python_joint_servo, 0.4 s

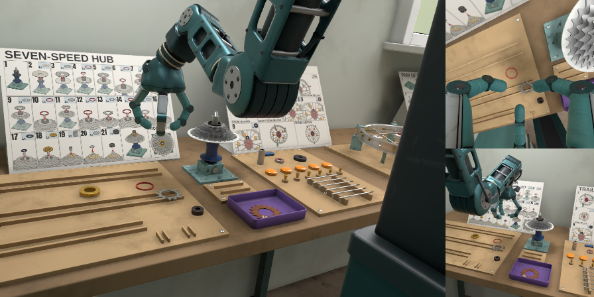R joints 7 19 94 27 -82 140, 531 -5 127, 0 0 -100, -80 -60 0, 48, tips 0 -32 137, 28 16 137, -28 16 137. Torso joints 776. Base. Camera -198 317 367, 79 -53 -32, -52 -84 11
arm.servo_j([0.119, 0.324, 1.642, 0.464, -1.435, 2.441])
arm.gripper.move(0.048)
arm.move_thumb(0.000, -0.032, 0.137)
arm.move_index(0.028, 0.016, 0.137)
arm.move_middle(-0.028, 0.016, 0.137)
torso.move(0.776)
base.move(0.000, 0.000, 0.000)

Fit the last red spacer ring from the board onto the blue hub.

arm.servo_j([0.064, 0.275, 1.554, 0.412, -1.260, 2.492])
arm.gripper.move(0.049)
